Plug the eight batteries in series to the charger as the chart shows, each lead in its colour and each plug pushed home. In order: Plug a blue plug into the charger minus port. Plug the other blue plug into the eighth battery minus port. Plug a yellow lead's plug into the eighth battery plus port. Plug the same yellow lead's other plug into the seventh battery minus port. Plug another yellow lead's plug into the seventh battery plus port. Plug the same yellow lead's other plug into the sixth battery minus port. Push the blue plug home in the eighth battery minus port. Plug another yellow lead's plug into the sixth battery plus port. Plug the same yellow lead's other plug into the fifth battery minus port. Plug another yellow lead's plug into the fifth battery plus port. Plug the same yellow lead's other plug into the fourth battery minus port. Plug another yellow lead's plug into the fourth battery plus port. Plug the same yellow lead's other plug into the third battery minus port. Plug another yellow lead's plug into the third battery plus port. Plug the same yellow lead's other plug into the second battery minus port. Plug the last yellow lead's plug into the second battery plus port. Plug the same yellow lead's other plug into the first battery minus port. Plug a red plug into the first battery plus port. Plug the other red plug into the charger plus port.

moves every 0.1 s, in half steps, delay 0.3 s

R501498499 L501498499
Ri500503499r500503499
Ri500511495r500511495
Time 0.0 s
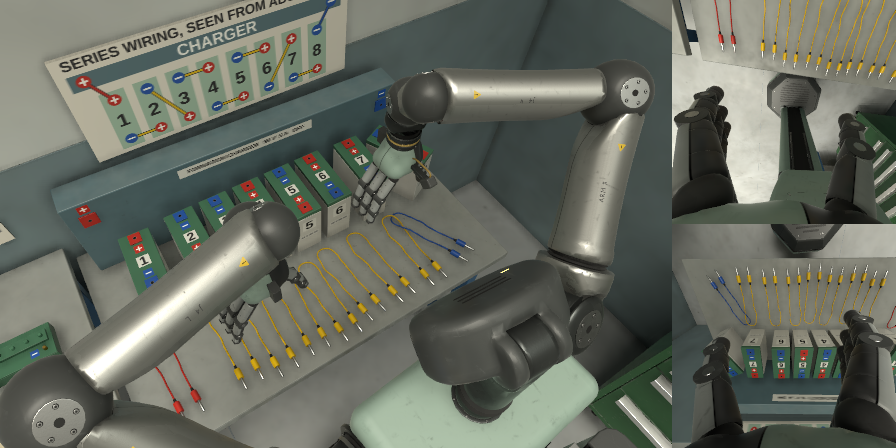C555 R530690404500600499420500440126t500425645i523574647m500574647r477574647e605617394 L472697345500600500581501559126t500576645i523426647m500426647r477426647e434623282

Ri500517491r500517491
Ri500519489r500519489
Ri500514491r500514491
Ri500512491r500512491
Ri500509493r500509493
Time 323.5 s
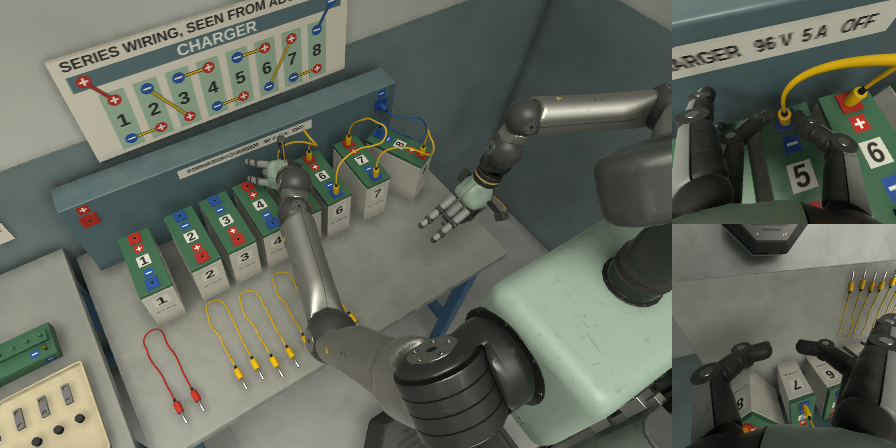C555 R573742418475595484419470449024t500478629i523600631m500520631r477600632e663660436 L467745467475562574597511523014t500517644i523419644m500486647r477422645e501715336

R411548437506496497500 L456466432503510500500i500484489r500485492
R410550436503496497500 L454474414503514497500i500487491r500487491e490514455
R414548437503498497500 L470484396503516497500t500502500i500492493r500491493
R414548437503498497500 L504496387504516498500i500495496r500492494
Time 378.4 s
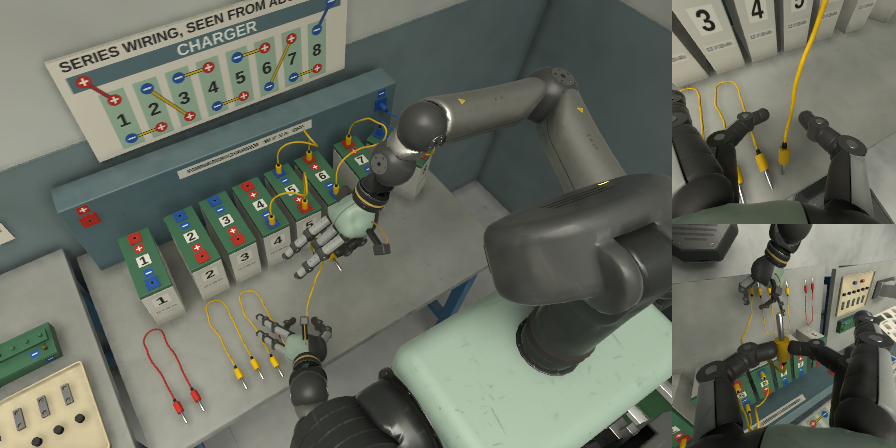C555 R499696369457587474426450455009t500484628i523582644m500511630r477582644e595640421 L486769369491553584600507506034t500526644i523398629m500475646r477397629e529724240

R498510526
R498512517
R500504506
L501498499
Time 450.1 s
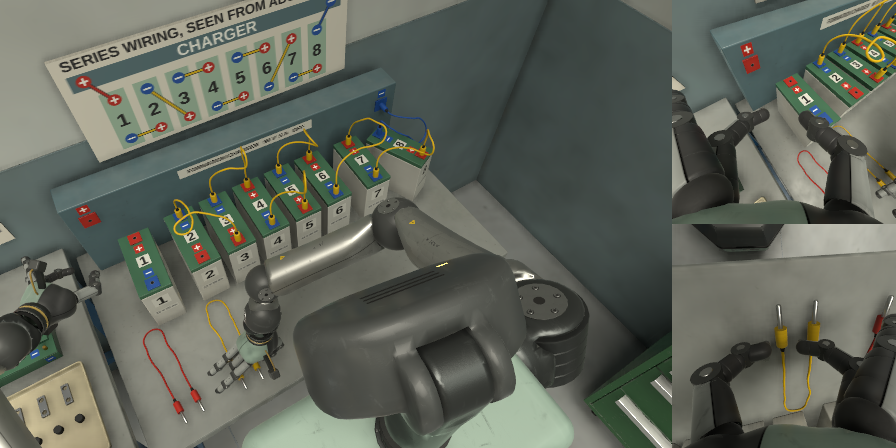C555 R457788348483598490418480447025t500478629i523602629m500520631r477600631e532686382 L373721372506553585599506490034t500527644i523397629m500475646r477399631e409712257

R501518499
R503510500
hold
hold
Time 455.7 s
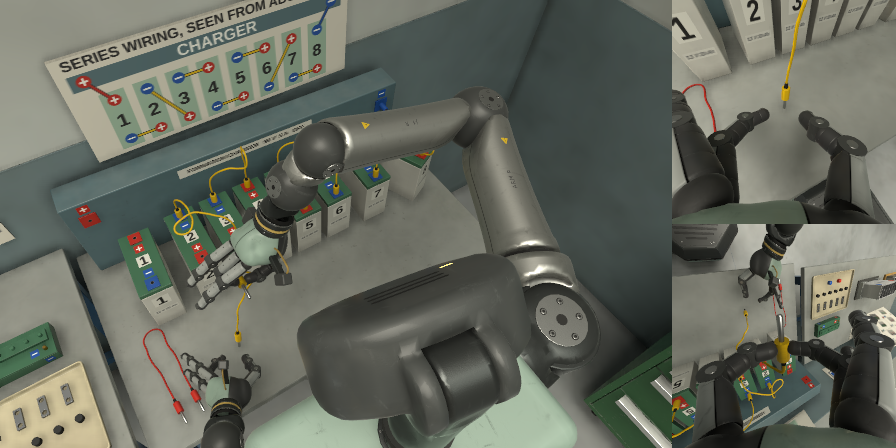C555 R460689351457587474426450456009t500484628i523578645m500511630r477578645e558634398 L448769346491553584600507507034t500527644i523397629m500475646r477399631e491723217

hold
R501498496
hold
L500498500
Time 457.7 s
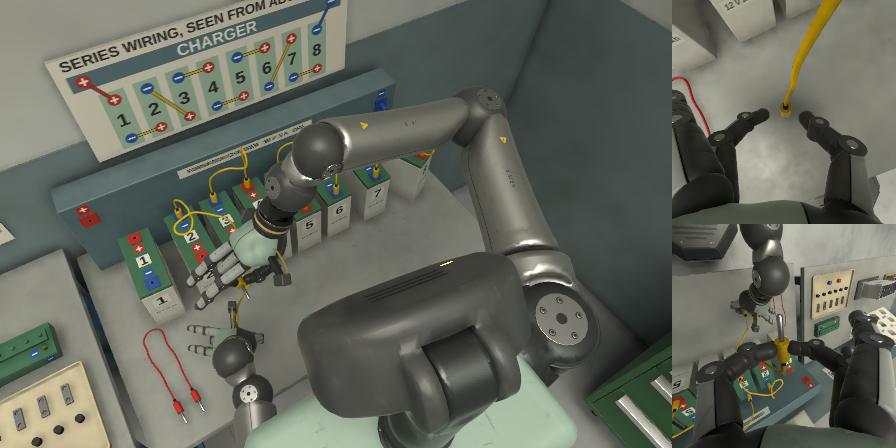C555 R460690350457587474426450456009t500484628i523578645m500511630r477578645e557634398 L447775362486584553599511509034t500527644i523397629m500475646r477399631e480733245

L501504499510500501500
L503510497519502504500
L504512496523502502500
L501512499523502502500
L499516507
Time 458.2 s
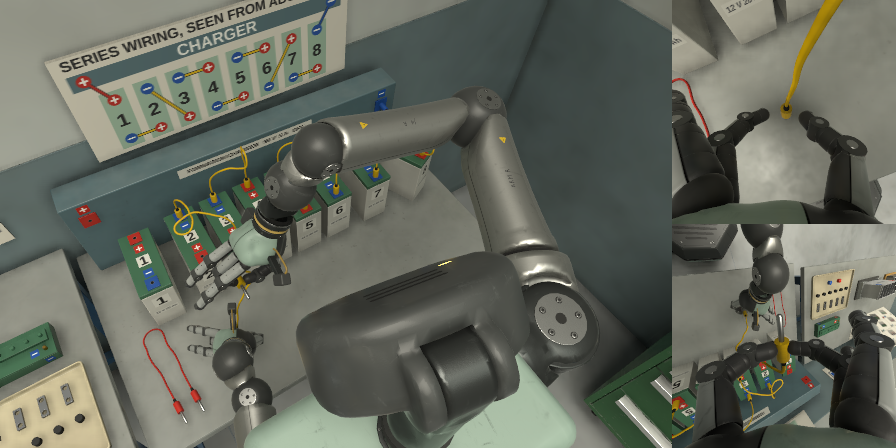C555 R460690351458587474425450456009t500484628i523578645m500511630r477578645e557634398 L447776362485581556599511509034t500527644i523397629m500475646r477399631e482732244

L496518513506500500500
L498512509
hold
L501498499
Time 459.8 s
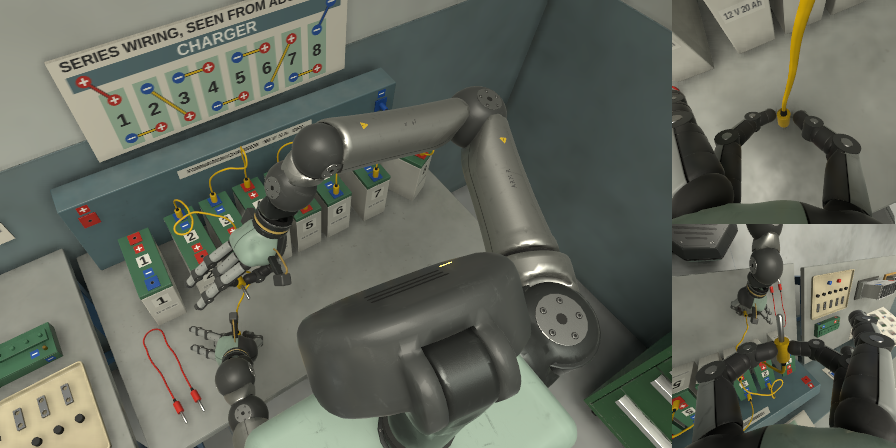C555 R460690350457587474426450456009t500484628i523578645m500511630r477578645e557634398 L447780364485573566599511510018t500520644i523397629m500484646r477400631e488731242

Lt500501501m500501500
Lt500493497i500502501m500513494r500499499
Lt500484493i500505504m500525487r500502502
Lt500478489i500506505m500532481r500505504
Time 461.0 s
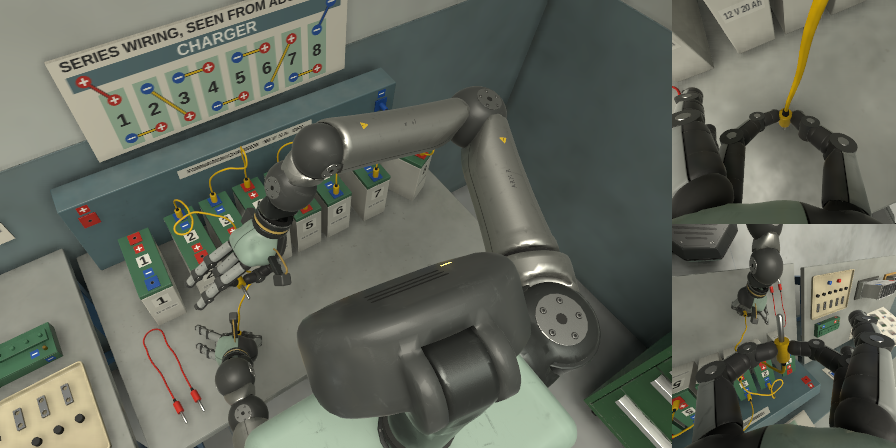C555 R460690350457587474426450456009t500484628i523578645m500511630r477578645e557634398 L447780364485573566599511510009t500516644i523410639m500489645r477412640e488731242

R502510507505496510500 L500476497i500506503r500506503
R501522517509494517500 L497454497
R501534525514490524500 L486434495503498503500
R501540528518486530500 L470422491506498503500i500502501
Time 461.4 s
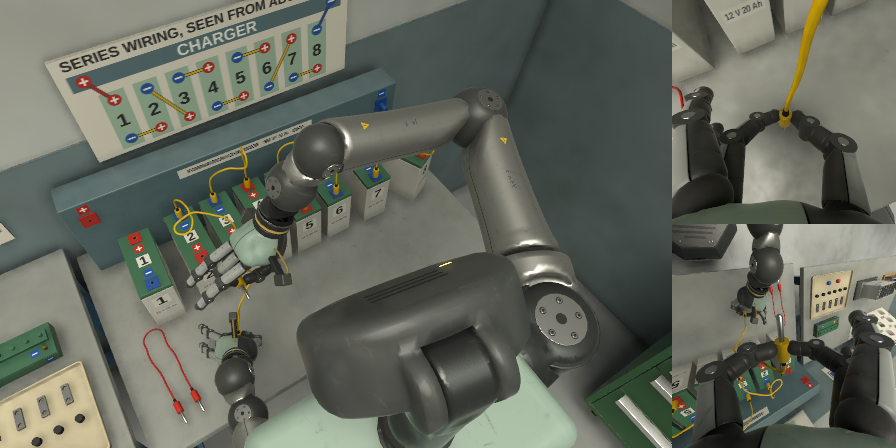C555 R460690351456586474427449455009t500484628i523578645m500511630r477578645e557634398 L447779364485573566599511510009t500516644i523418643m500489645r477419644e488730242

R501542531520488532500 L454414485510498501500
R500544533520488532500 L441410481511496502500
R498544531521488533500 L435406478513496504500e478506507
R498544531522490532500 L436406484514496502500e475510524
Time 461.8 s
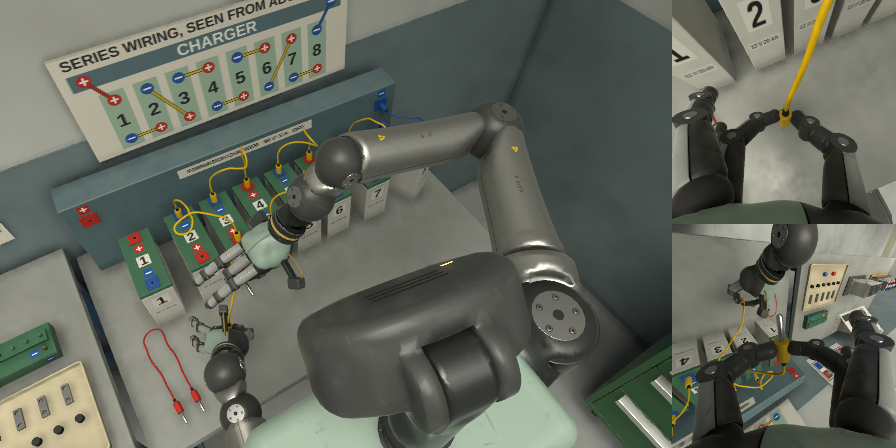C555 R459698357443579479441442443009t500484628i523578645m500511630r477578645e567643400 L442765363483571568599512511009t500516644i523421645m500489645r477422645e488730241

R500546530525490532500 L432408494514496502500e469512545
R500544530525490532500 L435414508513496501500e456512563
R500546533527492530500 L438422535513496501500
R498546534528494529500 L441432560514496502500
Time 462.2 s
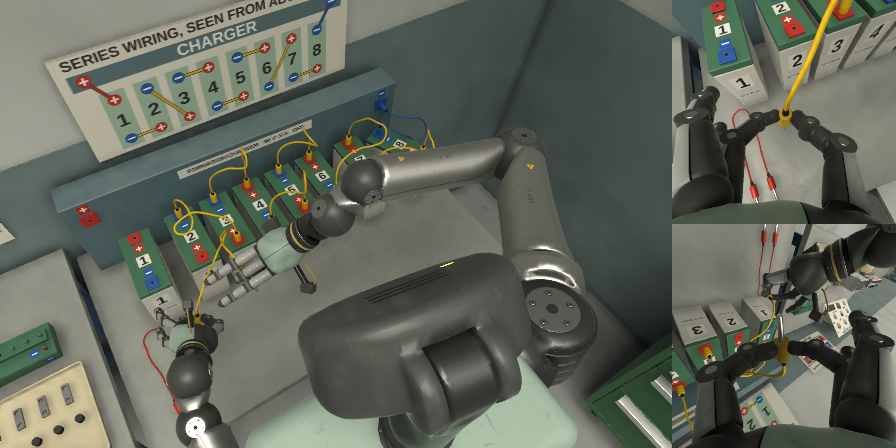C555 R459707364427567486460441430009t500484628i523578645m500511630r477578645e581656398 L428744360480564574598513516009t500516644i523422645m500489645r477422645e486731243

R500544533528496529500 L456448582513496504500
R501546531529496530500 L474460596511496502500e435498546
R500546530529496530500 L505482600509498502500e433498531
R498546531531498529500e512544478 L532502595e440496524
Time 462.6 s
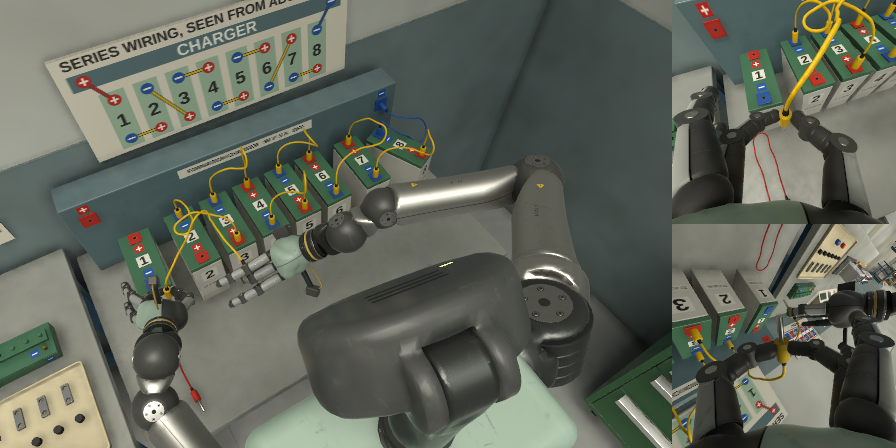C555 R458717372415552493476449417009t500484628i523578645m500511630r477578645e592668394 L414729370476556579597513521009t500516644i523422645m500489645r477422645e477733258

R498546531531500529500 L547518587e450494525
R497544530531502529500 L551524577e463490528
R497544530531504526500 L544530552e481494521
R496544531532504524500 L532532527e495498509
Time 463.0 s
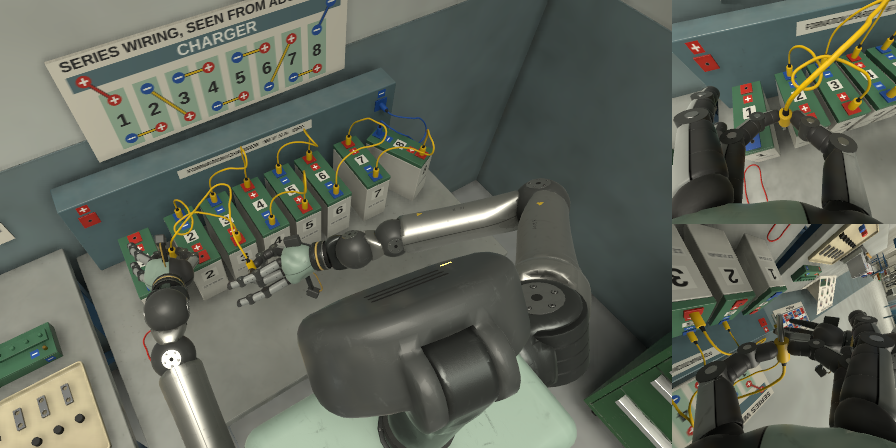C555 R458727379406533501487465407009t500484628i523578645m500511630r477578645e598678388 L417726391475552581597513522009t500516644i523422645m500489645r477422645e464733267

R497544530532506524500 L514520508
R497542527531506523500
R497532521523506519500
R496522516518506513500
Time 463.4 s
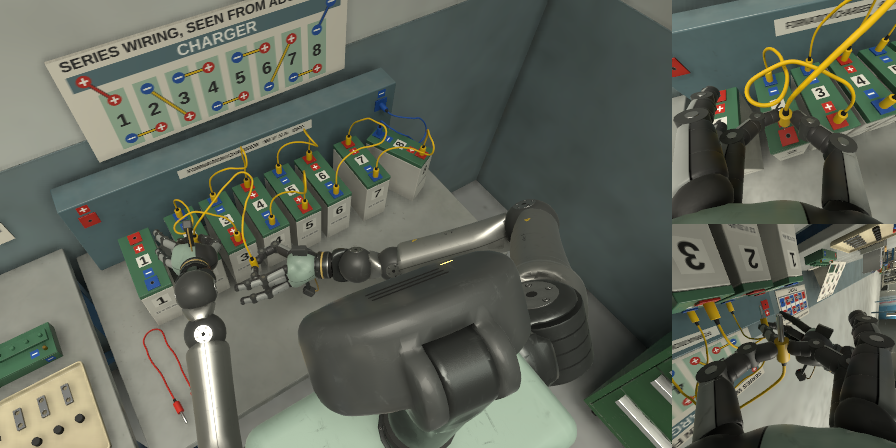C555 R457736387401514508489485402009t500484628i523578645m500511630r477578645e596688384 L425733402474552581597513522009t500516644i523422645m500489645r477422645e459731271

R499512507510504507500
hold
hold
hold
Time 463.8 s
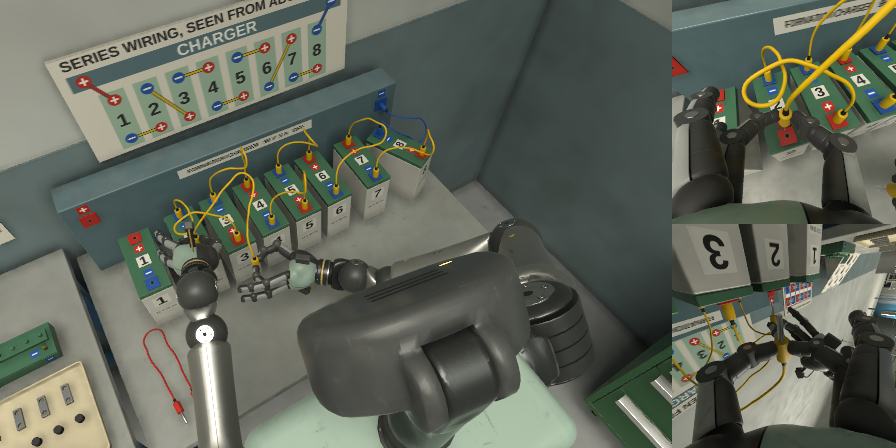C555 R457743392401500514486500401009t500484628i523578645m500511630r477578645e591698379 L425733402474552581597513522009t500516644i523422645m500489645r477422645e459731270

hold
hold
R497498497
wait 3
L504514496503498497500
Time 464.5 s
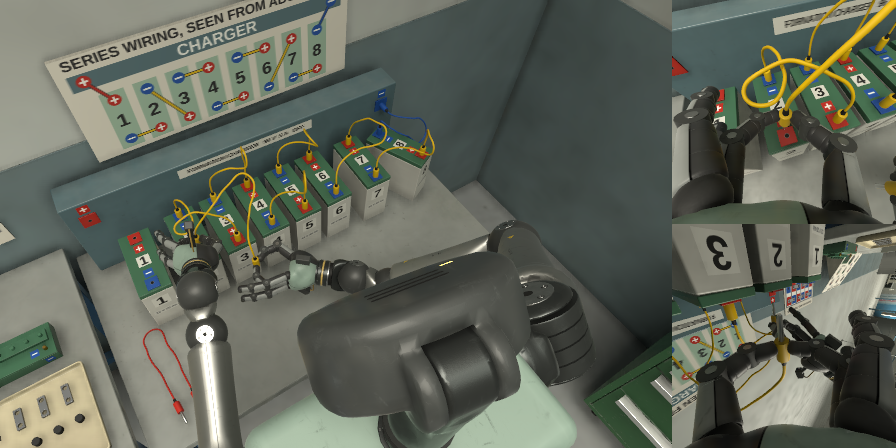C555 R457743392401500514486500401009t500484628i523578645m500511630r477578645e590699379 L425733402474552581597513522009t500516644i523422645m500489645r477422645e459731270

L507528493504496496500
L505528491
L503524494
L498524496
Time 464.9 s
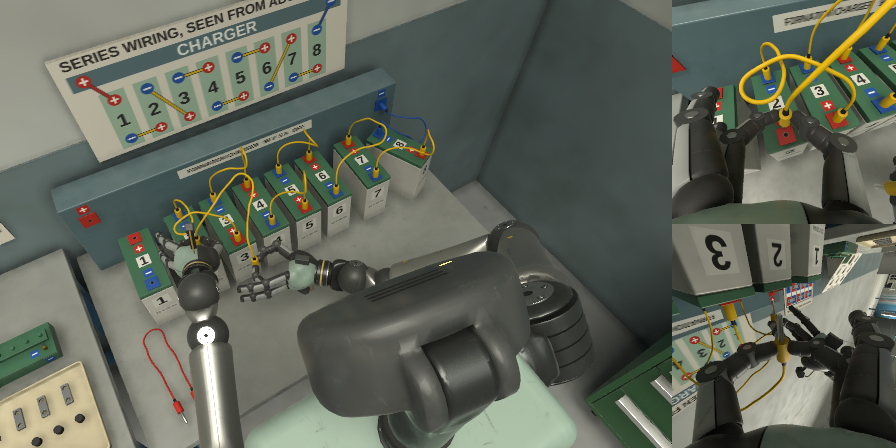C555 R457743392401500514486500401009t500484628i523578645m500511630r477578645e590699379 L426735401474552582597511523009t500516644i523422645m500489645r477422645e460732270

L497528497
L496532496
L497538494
L497542494
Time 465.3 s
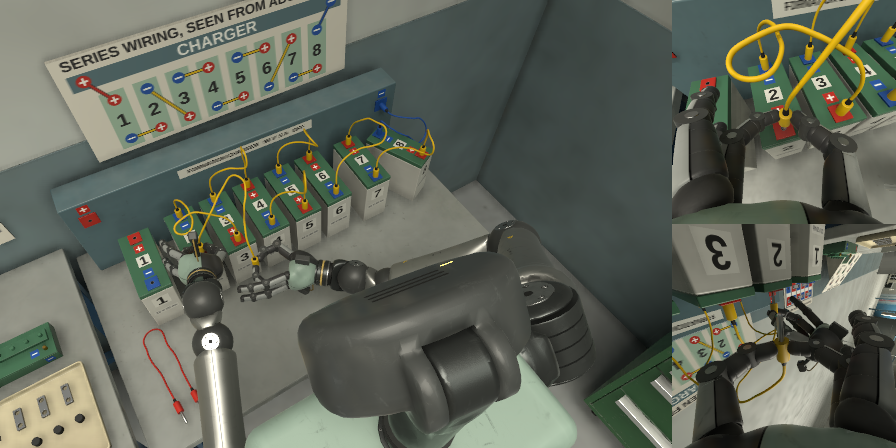C555 R457743392401500514486500401009t500484628i523578645m500511630r477578645e590699379 L426741401474551582596511524009t500516644i523422645m500489645r477422645e461732268

L498540496e496500496
L500532497e494500497
hold
hold
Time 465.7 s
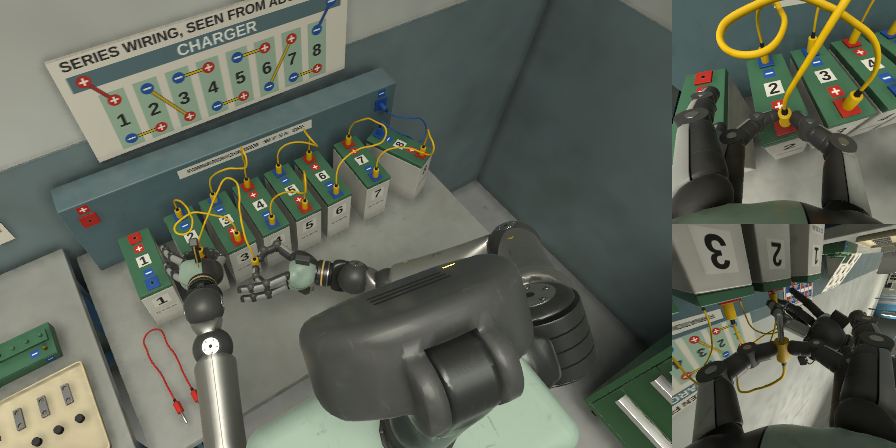C555 R457743392401500514486500401009t500484628i523578645m500511630r477578645e590699379 L426746401474550582596511524009t500515643i523422645m500488646r477422645e462732266

L500520497496500499500
hold
L500516497t500489495m500518492
L500506497t500499500m500502500
L500502497t500501500m500500501
Lm500500499
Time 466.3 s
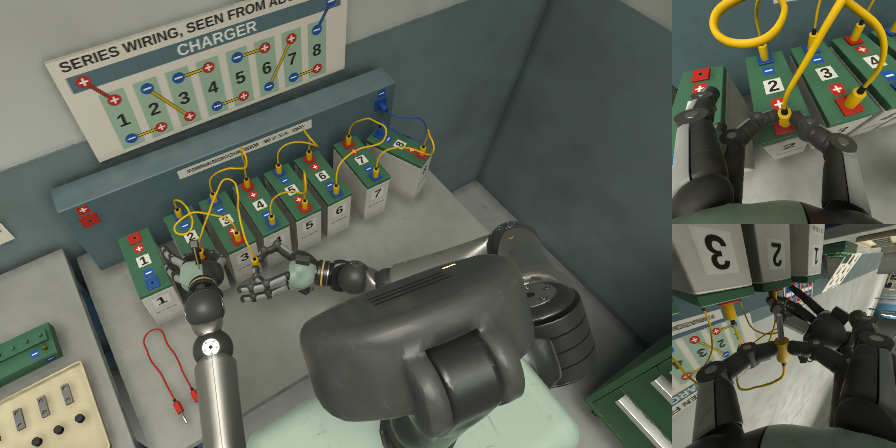C555 R457743392401500514486500401009t500484628i523578645m500511630r477578645e590699379 L426746401474550583596510524009t500515643i523422645m500488646r477422645e461732266

L504496490t500501500m500500499
L507484474t500501500m500500499
L510478468t500504500m500497500e489502476
L506484481t500506500i500488493m500493500r500488494e460500479
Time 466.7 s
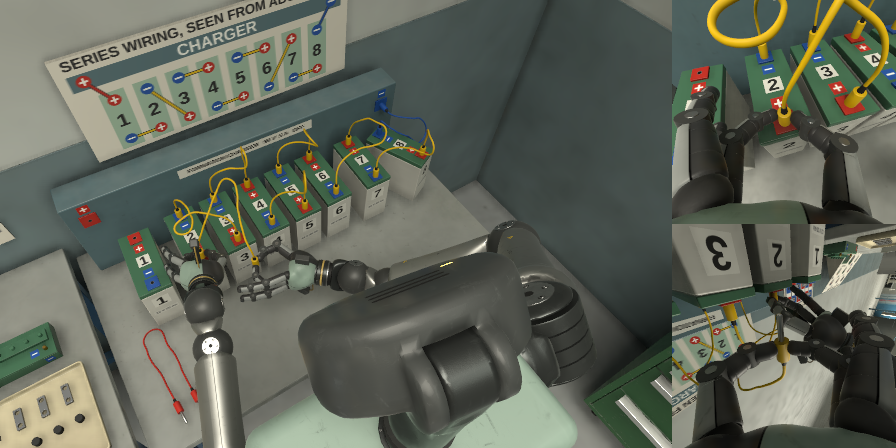C555 R457743392401500514486500401009t500484628i523578645m500511630r477578645e590699379 L426747401474551582596511524013t500516644i523422645m500486647r477422645e462732266

Lt500506501i500482489r500486492e437494488
Li500481488m500495500r500486492e430490493
L500498500i500486490r500488492e430486493
Li500491493r500489491e430484496
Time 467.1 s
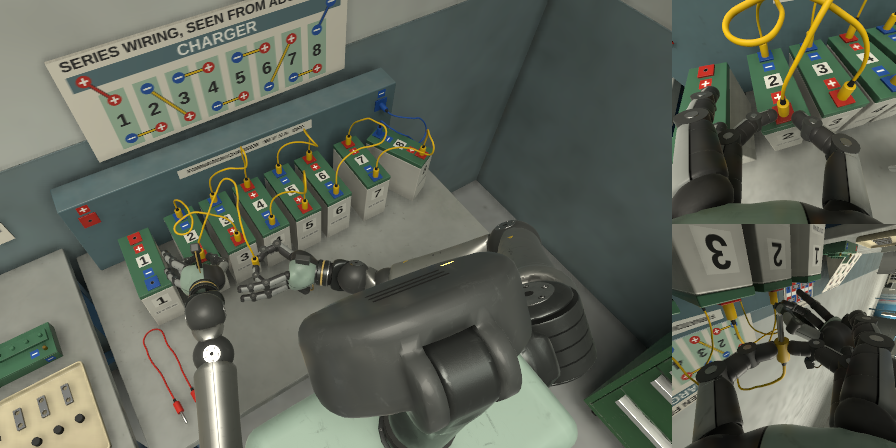C555 R457743392401500514486500401009t500484628i523578645m500511630r477578645e590699379 L427744396474552582596511524018t500519644i523421645m500484646r477420644e458733262

L501494496i500494495r500491493e436482495
R488498489 L512486481499504499500e458488486
R474498481 L527476465497508497500e486496474
R470498480 L552468453493518493500e509506470
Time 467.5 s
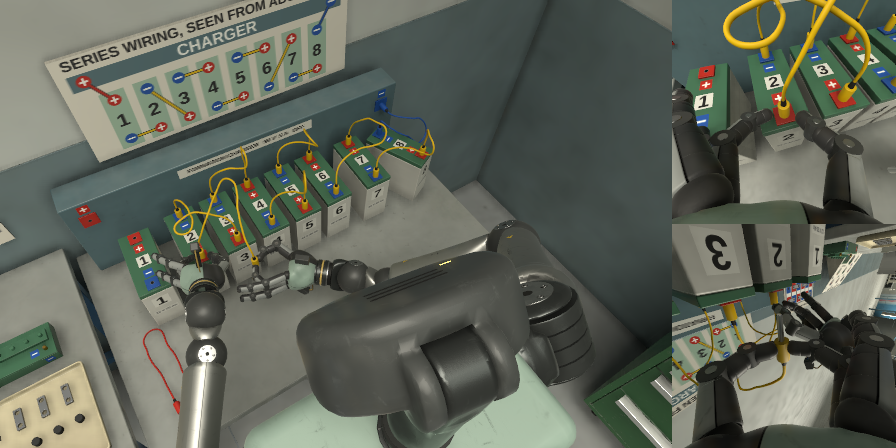C555 R457743392401500514486500401009t500484628i523578645m500511630r477578645e590699379 L427744396474552581596511524026t500523645i523400631m500479646r477402633e440729259

R474498481 L572464449488528492500
R485498489 L573466453488530492500
L566470458488526492500
L558474464490524493500
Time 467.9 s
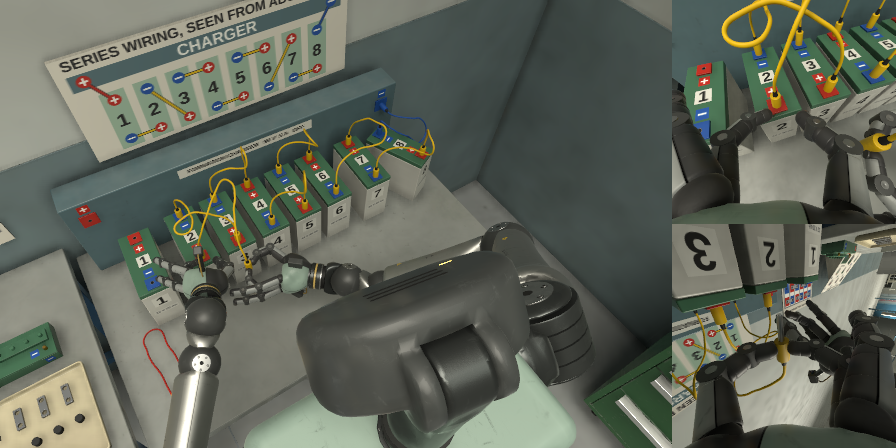C555 R452743389401500514486500401009t500484628i523578645m500511630r477578645e587700379 L433740390481554582598509518027t500523645i523398629m500479646r477397629e439729254

R500498497 L547480470491520495500
R500498497 L533488479494514495500
L517494488496508496500
hold
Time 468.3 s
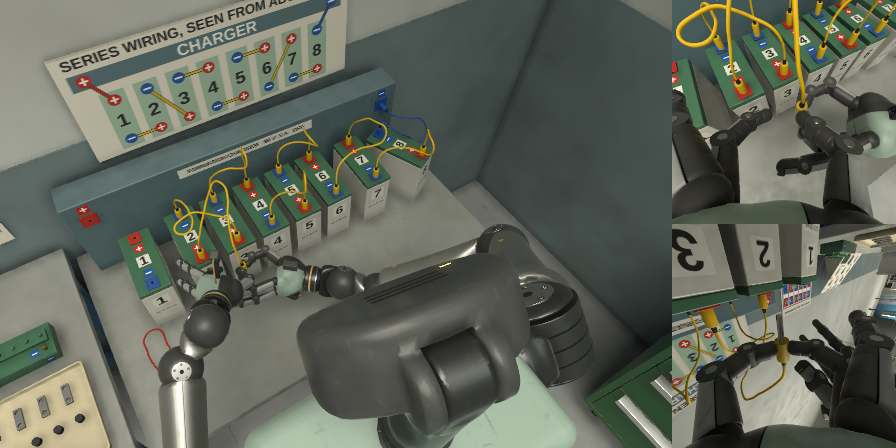C555 R450743388401500514486500401009t500484628i523578645m500511630r477578645e585701378 L448733381499561579600505498027t500523645i523398629m500479646r477397629e449732255

hold
hold
L501498499
hold
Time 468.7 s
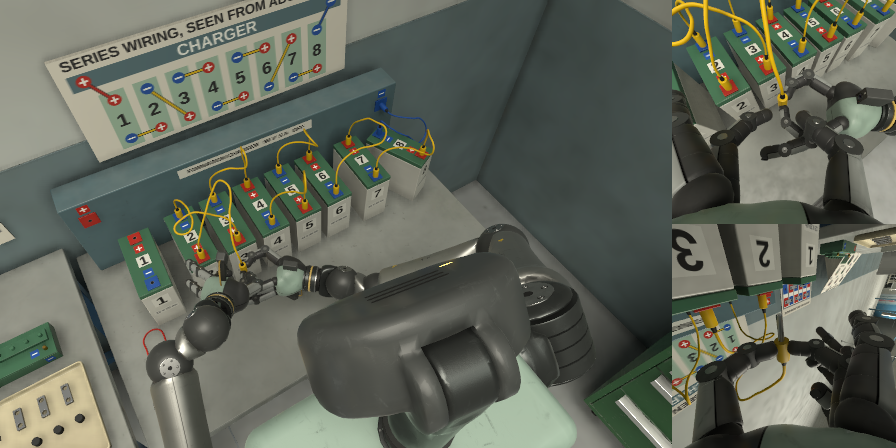C555 R450743388401500514486500401009t500484628i523578645m500511630r477578645e585701378 L452731378505563578600502491027t500523645i523398629m500479646r477397629e453732260

R501498499
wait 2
L498508514499500499500
L495518528496500496500
L497522533
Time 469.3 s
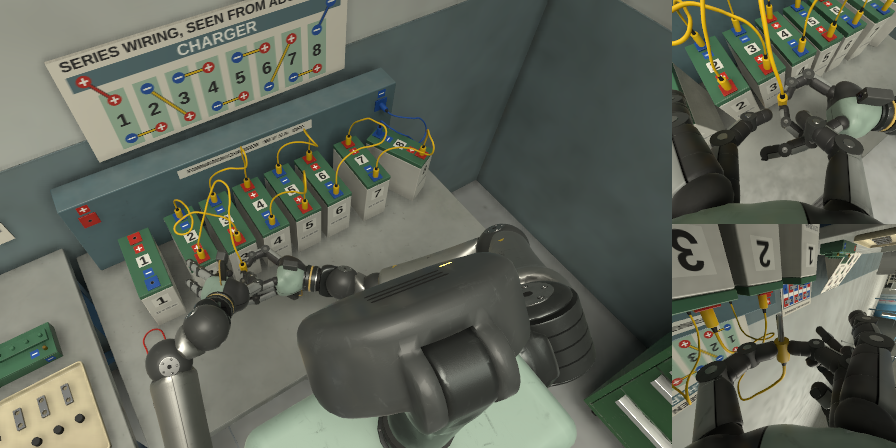C555 R450743388401500514486500401009t500484628i523578645m500511630r477578645e585701378 L452731378505563577600502491027t500523645i523398629m500479646r477397629e453732260

L500520530500500497500
L501518523
R501498496 L501516517
L502510510500500500500
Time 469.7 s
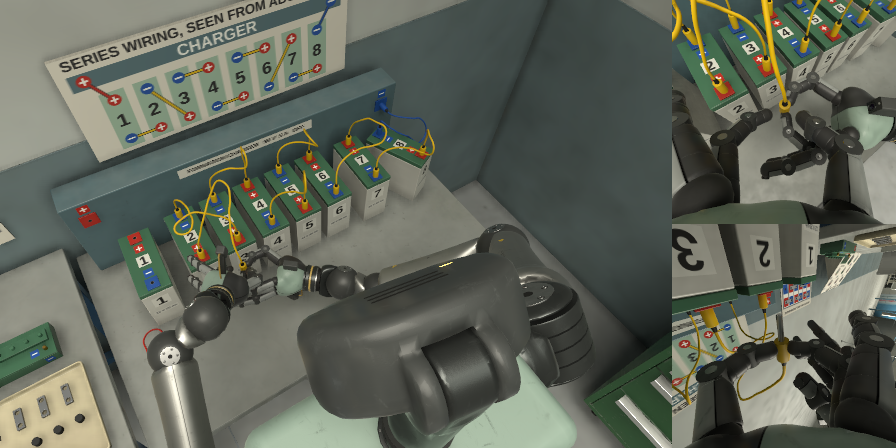C555 R450743388401500514486500401009t500484628i523578645m500511630r477578645e585701378 L451735384507565576600500491027t500523645i523398629m500479646r477397629e452732264

hold
hold
Lt500499500m500501500
Lt500496500m500504500
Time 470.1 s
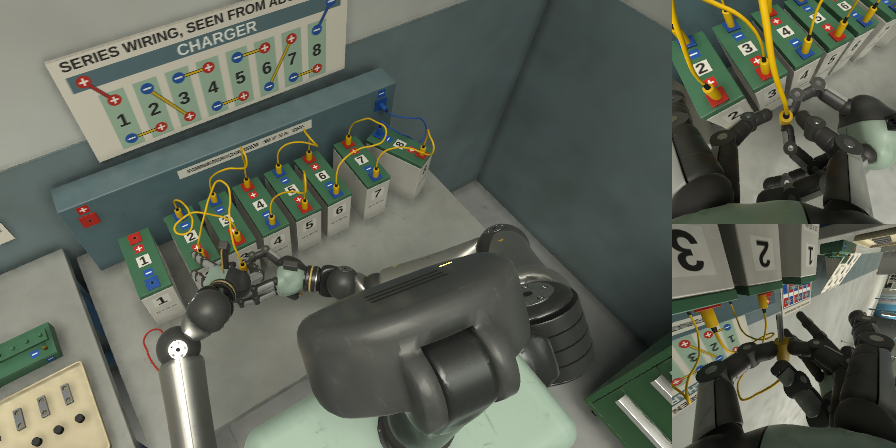C555 R450743388401500514486500401009t500484628i523578645m500511630r477578645e585701378 L451738388507565576600499491027t500523645i523398629m500479646r477397629e451731265

hold
Lt500496500m500504500
Lt500496500m500504500
Lt500496500m500504500
Lt500501500m500504500
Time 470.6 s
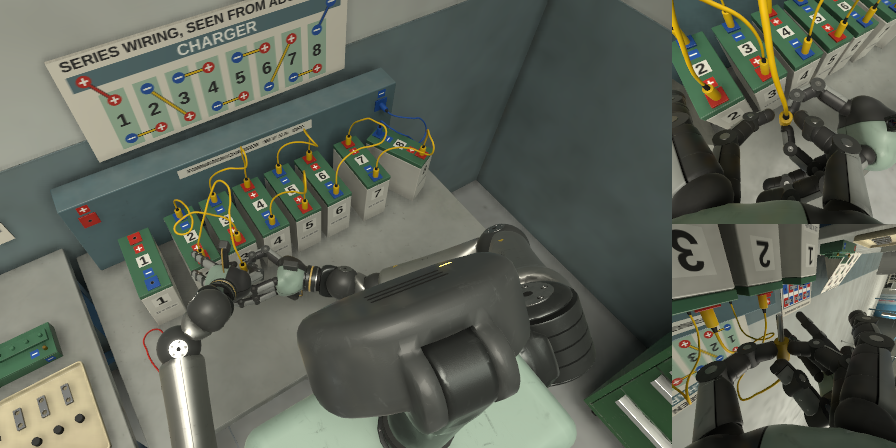C555 R450743388401500514486500401009t500484628i523578645m500511630r477578645e585701378 L452738388507565576600499491021t500520645i523398629m500482646r477397629e451731265

Lm500504500
Lm500504500
Lm500504500
Lt500497499m500505498
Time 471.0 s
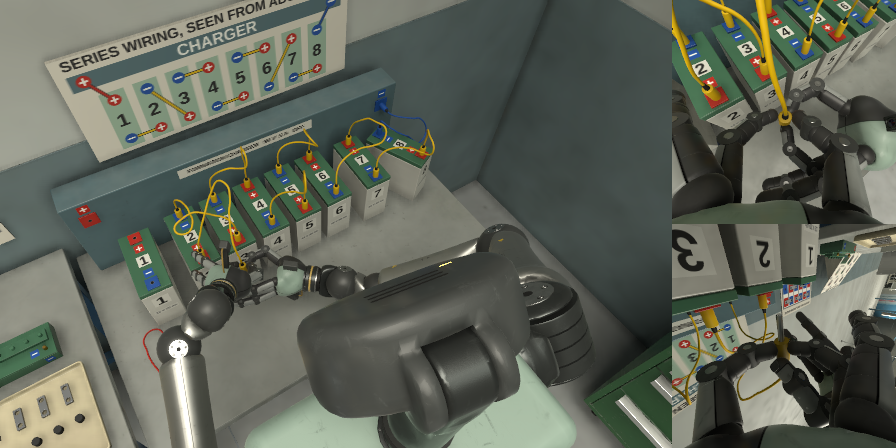C555 R450743388401500514486500401009t500484628i523578645m500511630r477578645e585701378 L452738388507565576600499491015t500518645i523398629m500486646r477397629e451731265

Lt500488496i500504504m500517492r500503503
Lt500480491i500506505m500528484r500506505
Lt500478490m500530482r500506505
Li500506505m500531481r500506505
Li500506505m500530482r500506505
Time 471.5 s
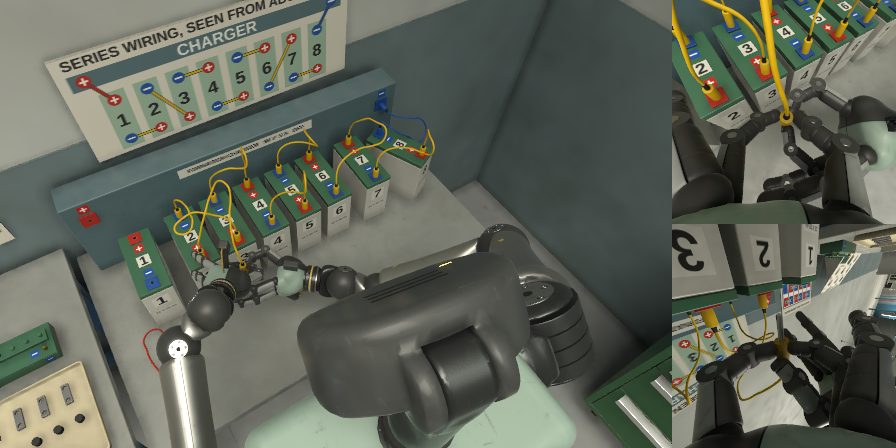C555 R450743388401500514486500401009t500484628i523578645m500511630r477578645e585701378 L452738388507565576600499491010t500517644i523400631m500490646r477400631e451731265

Li500507505r500506505
Li500507505r500506504
hold
Li500504503r500503502
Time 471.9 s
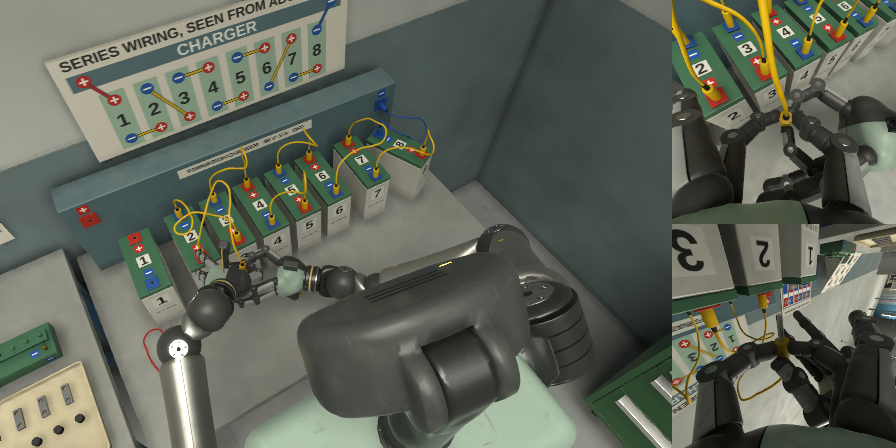C555 R450743388401500514486500401009t500484628i523578645m500511630r477578645e585701378 L452738388507565576600499491009t500517644i523406636m500490645r477406636e451731265

Li500503502r500505503
Li500501501
L498496496i500499499r500503502
Lr500502501
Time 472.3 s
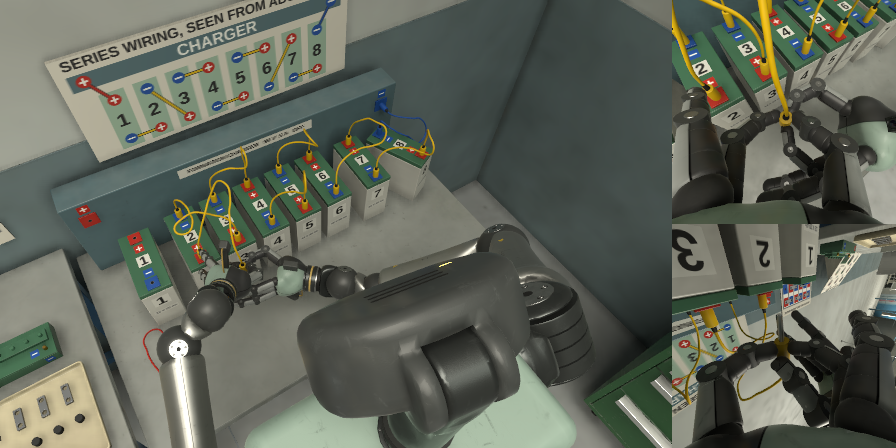C555 R450743388401500514486500401009t500484628i523578645m500511630r477578645e585701378 L452738388507565576600499491009t500517644i523412641m500490645r477411640e451731265

hold
Li500502501
Li500504502r500502501
hold
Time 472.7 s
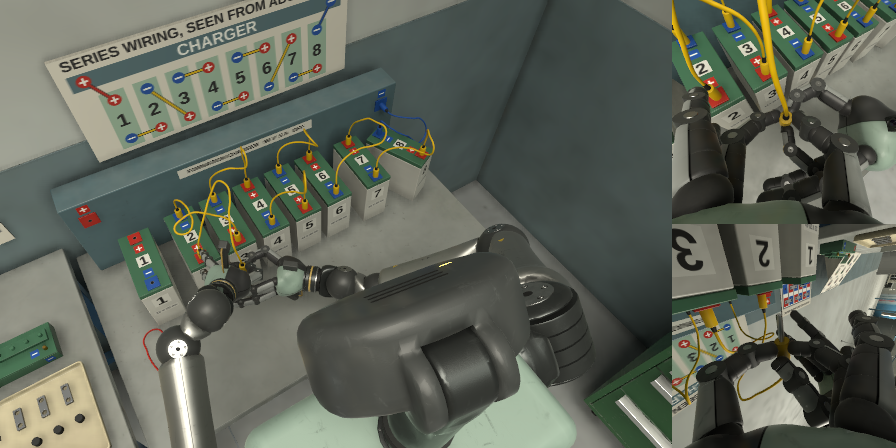C555 R450743388401500514486500401009t500485628i523578645m500511630r477578645e585701378 L451738388507565576600499491009t500517644i523412641m500490645r477415642e451731265

Rt500504498m500492496 Li500504502r500502501
Rt500500499m500499500 Li500504502
Rt500499500m500501500
Rt500499500 L501498496
Rt500499500m500500499 Li500503501r500502500
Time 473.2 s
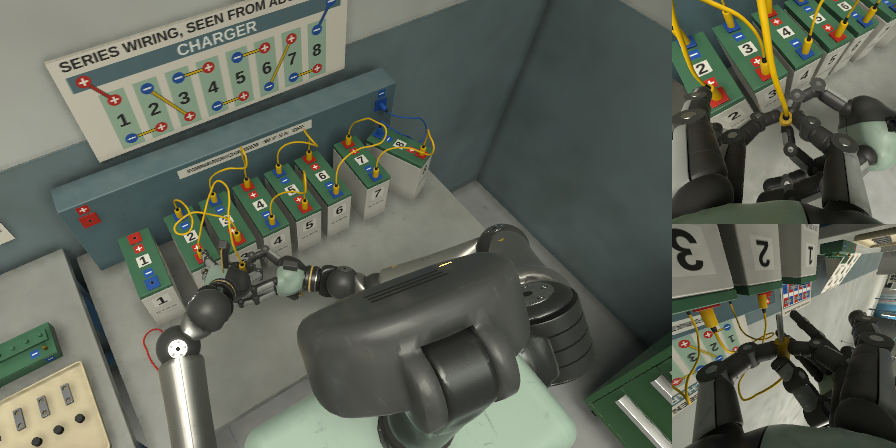C555 R450743388401500514486500401009t500484628i523578645m500511631r477578645e585701378 L451738388507565576600499491009t500517644i523416642m500490646r477417643e451731265

Rt500498500m500500499
Rt500494500i500502499m500505499r500502499
Rt500492501i500513493m500510500r500513493 Li500502501r500503501
Rt500494501i500514492m500511500r500518489
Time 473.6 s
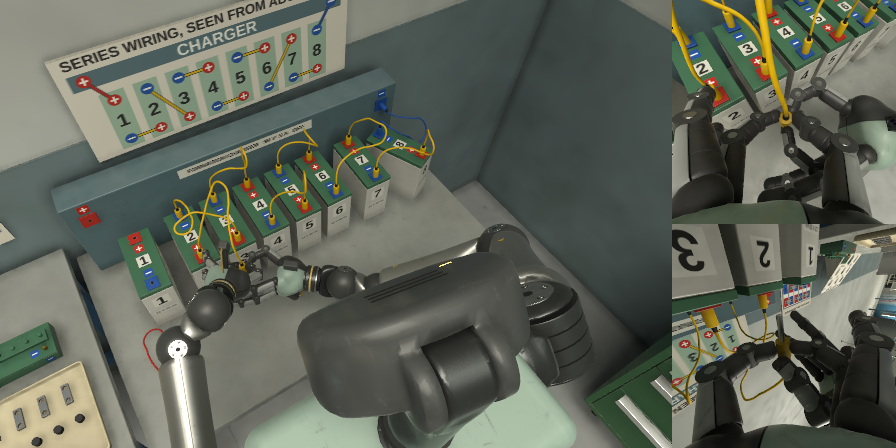C555 R450743388401500514486500401012t500483628i523578645m500513631r477578645e585701378 L451738388507565576600499491009t500517644i523419644m500490645r477418644e451731265

Rt500497500i500514492m500506500r500518488
Rt500499500i500513491m500501500r500512491
Ri500511492r500509493
hold
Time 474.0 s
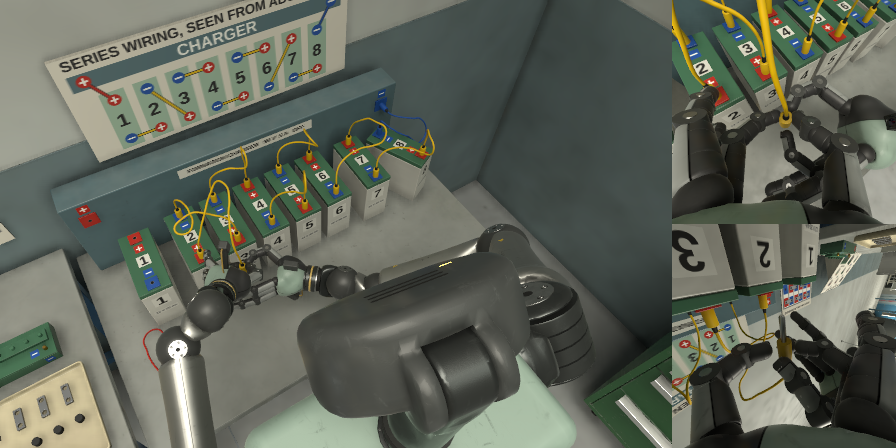C555 R450743388401500514486500401026t500478629i523587641m500521631r477588640e585701378 L451738388507565576600499491009t500517644i523422645m500490645r477422644e451731265

Ri500504496m500499500
Ri500503497
Ri500504497r500501499
R513498495i500503498
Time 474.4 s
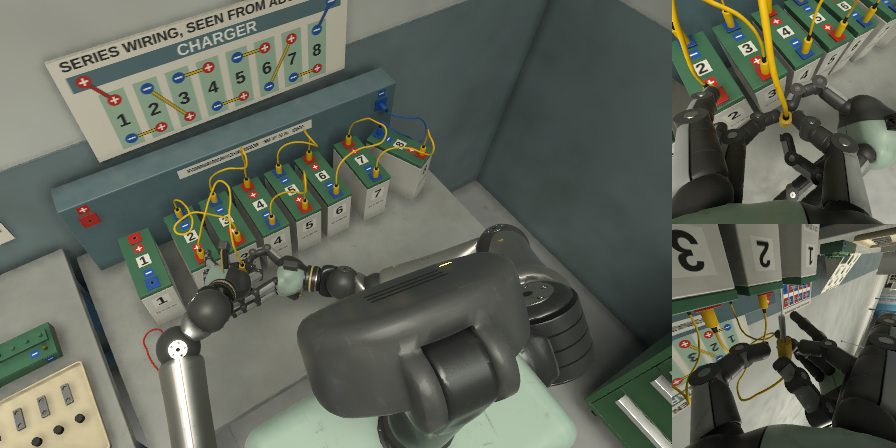C555 R450743388401500514486500401028t500476628i523600632m500522631r477601630e585701378 L451738388507565576600499491009t500517644i523423645m500490645r477422645e451731265

R534498493i500503497
R552498491
R565494492
R566488493494498495500m500499500 L493490496
R558478494481496482500t500503499i500501499m500496498r500497502 L481478491
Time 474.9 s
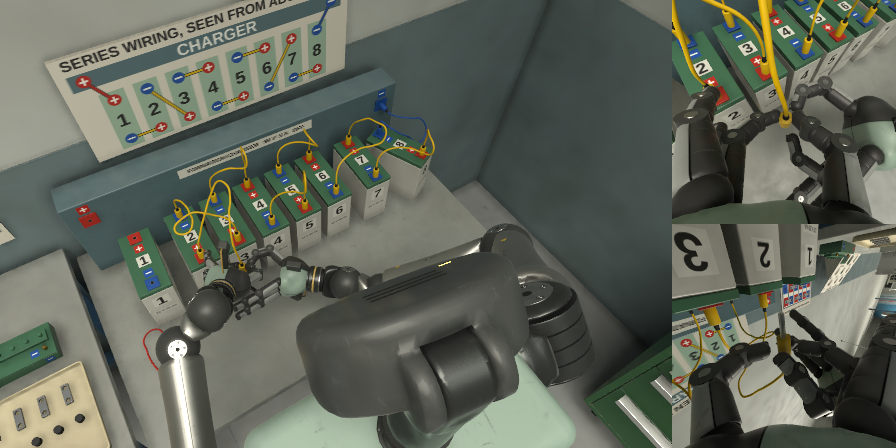C555 R453743388401500514486500401028t500476629i523602630m500522630r477602629e588700378 L451738388507565576600499491009t500517644i523423645m500490645r477422645e451731265

R551468498471496473500t500501500i500503497m500499500r500500501e562420522 L455474483500502503500
R551462501466496469500t500502500i500502498m500497499r500498502 L424480473502504504500
R552460499463498466500t500500501i500504496m500501501r500502499 L402484464502506504500
R551458498465500465500i500503498 L395486460502506504500e406476481
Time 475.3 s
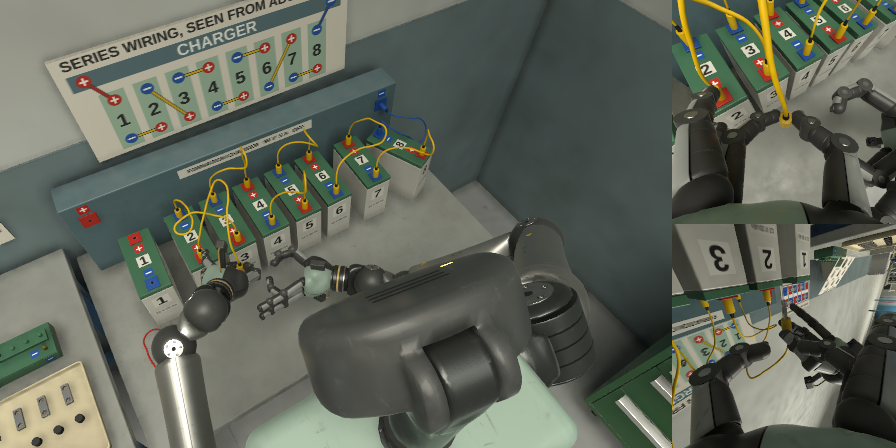C555 R467741386401507513487494401026t500477629i523599632m500521630r477602629e601693379 L450736387507565576600499491009t500517644i523423645m500490645r477422645e451731266

R552458499467502464500 L391484462502506507500e378462458
R554462501466504463500i500504496 L388482465502506507500e379452451
R555470499466506463500 L411476494503506506500e406452481
R555476502467508462500i500502498 L446470540503506506500
